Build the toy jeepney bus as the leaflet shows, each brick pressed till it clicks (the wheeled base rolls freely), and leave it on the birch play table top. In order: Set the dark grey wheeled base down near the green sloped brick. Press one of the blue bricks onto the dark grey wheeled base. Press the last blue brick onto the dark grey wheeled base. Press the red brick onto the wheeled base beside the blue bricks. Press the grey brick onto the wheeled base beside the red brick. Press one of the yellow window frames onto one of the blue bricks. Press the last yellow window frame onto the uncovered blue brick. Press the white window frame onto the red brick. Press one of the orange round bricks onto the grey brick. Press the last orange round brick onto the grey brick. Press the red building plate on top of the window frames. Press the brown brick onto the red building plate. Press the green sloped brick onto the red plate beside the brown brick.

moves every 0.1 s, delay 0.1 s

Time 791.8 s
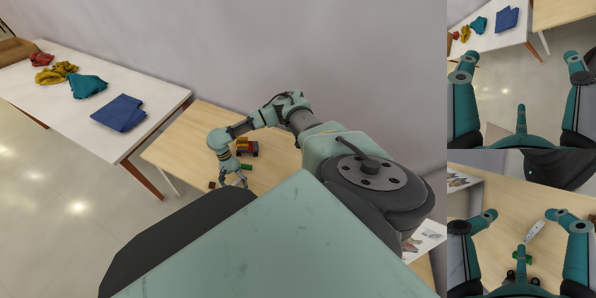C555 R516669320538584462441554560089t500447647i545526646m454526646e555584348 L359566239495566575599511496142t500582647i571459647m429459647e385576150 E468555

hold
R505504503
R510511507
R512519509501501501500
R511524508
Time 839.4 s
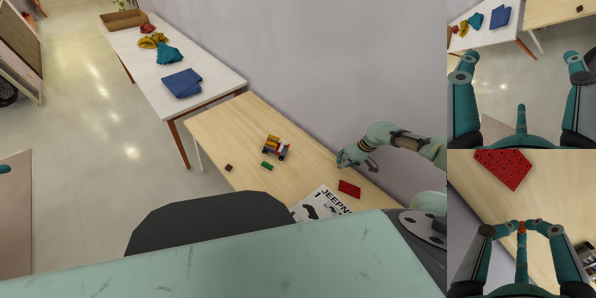C556 R645667341500600500405500533010t500488646i512507646m489507646e633569283 L372566292524566571590511459142t500582647i571459647m429459647e362576200 E490556

Rt500509496m512491493
Ri492496496
hold
Rm511491493
hold
hold
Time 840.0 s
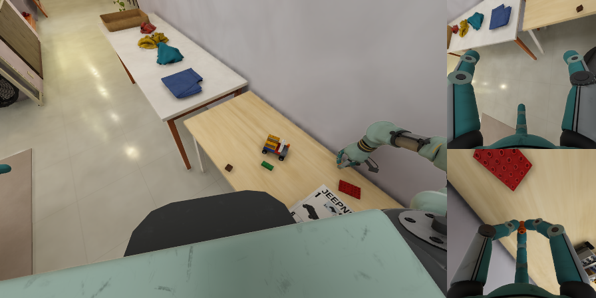C556 R645667341500600500405500533011t500487646i512507646m489507646e633569283 L372566292524566571590511459142t500582647i571459647m429459647e362575200 E490556

E496500
E477499
E448498
E421497
E411497
E423498
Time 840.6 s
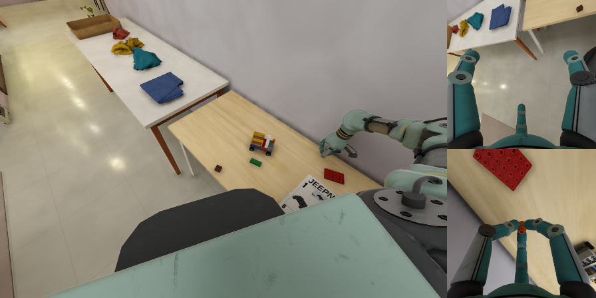C556 R610667376500600500400500506011t500487646i512507646m489507646e615569317 L360566255504566575598511485142t500582647i571459647m429459647e375576164 E475555

hold
hold
hold
hold
hold
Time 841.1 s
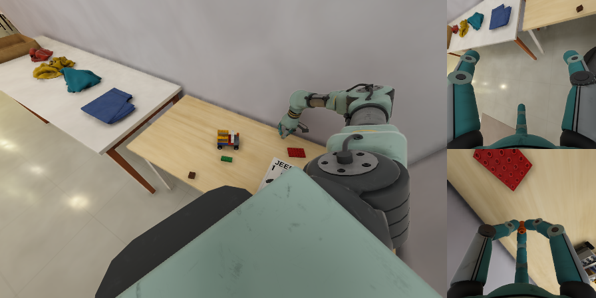C555 R584667392500600500401500489011t500487646i512507646m489507646e599569335 L358566232491566574599511501142t500582647i571459647m429459647e388576144 E465555

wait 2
R489495496500502502500i493497496m511492493
R476491493500504505500t500508496i493497497
R459491490500507508500
R449494488500509510500
R442497487500510509500
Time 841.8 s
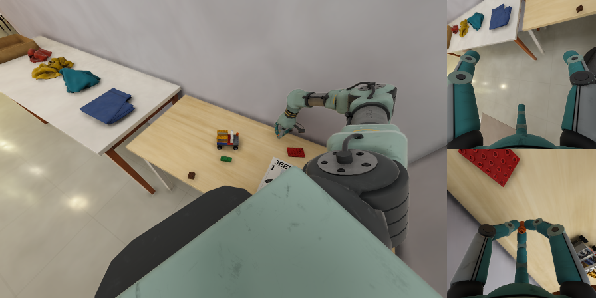C555 R575665390494600500400494495011t500487646i512508646m489507646e600568335 L358566231491566574599511501142t500582647i571459647m429459647e388576144 E465555

R440497488501511507500
R438496489501511504500t500509495i492496496m511492493
R438496490501511501500
R437495492500512498500m512492493
R437496494500512495500t500510495i490495495m513491492
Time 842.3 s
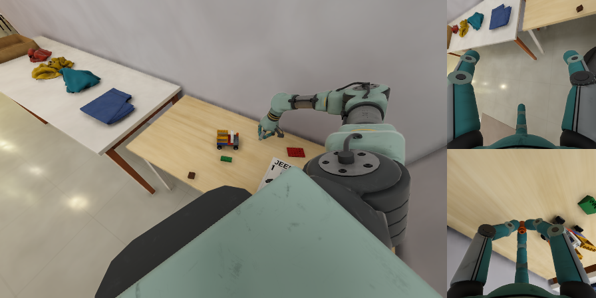C555 R548664386487599503401487511011t500488646i512507646m489508646e594571339 L358566231491566574599511501142t500582647i571459647m429459647e388576144 E465555

R437499497499512492500m514490491e454512525
R440504500499511490500i489494494
R452512503499509490500
R466517504499507492500
R483514503499504495500t500509495i491496495m512491492
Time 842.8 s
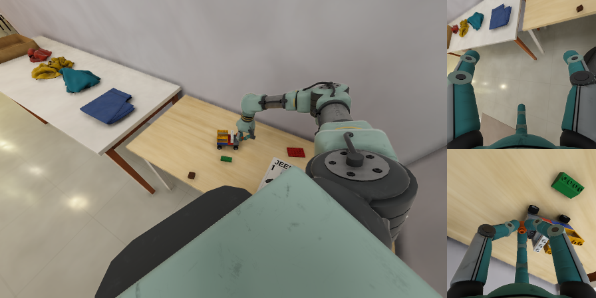C555 R523667385500600503404499527010t500488646i512507646m489508646e574577348 L358566231491566574599511501142t500582647i571459647m429459647e389576144 E465555

R493507501
hold
hold
Rt500511494i489495494m514490491
Ri489494494
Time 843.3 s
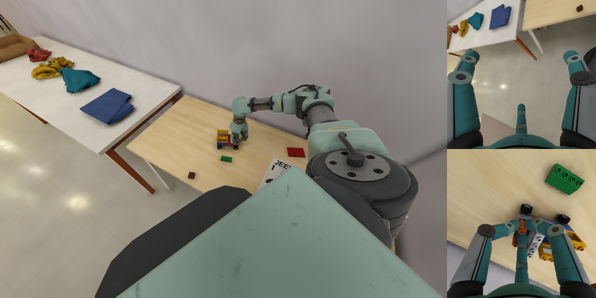C555 R520669386503600502404502529010t500488646i512507646m489507646e570579349 L359566231491566574599511501142t500582647i571459647m429459647e389576144 E465555

hold
R501500500i488494494m515489490
R502500500t500512494
hold
hold
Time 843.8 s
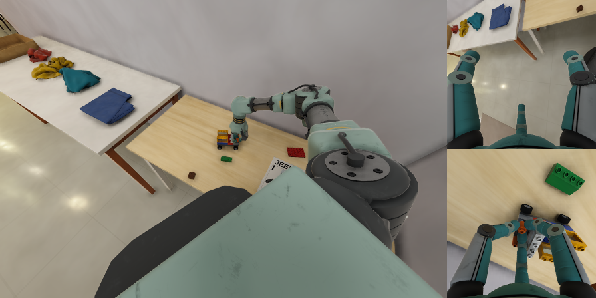C555 R520670386503600502404502529010t500488646i512507646m489507646e570579349 L359566231491566574599511501142t500582647i571459647m429459647e389576144 E465555

R502499500
R502500501501500501500
R502501501
R502502500
R501502500
R501502499t501511495i489495494m514490491
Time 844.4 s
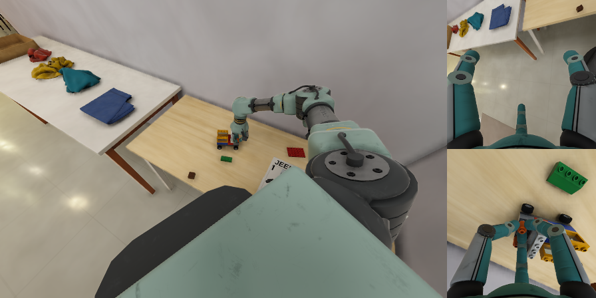C555 R521671386502600503404501529010t500488646i512507646m489507646e570579348 L359566231491566574599511501142t500582647i571459647m429459647e389576144 E465555

hold
R501501499
hold
hold
Rt501512494i488494494m515489490
